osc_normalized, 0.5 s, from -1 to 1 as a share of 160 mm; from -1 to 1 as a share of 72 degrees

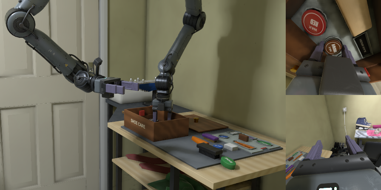R 211 -130 302, 91 42 0, 42 -91 0, 76. L -120 241 39, 0 0 -100, -71 -71 0, 61. Base. Camera 1313 -727 528, -84 50 -20, 51 86 2

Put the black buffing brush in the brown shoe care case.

[0.000, 0.000, 0.000, 0.000, 0.000, 0.000, -0.61, 0.026, -0.003, 0.249, -0.002, -0.002, 0.015, -0.29, 0.000, 0.000, 0.000]
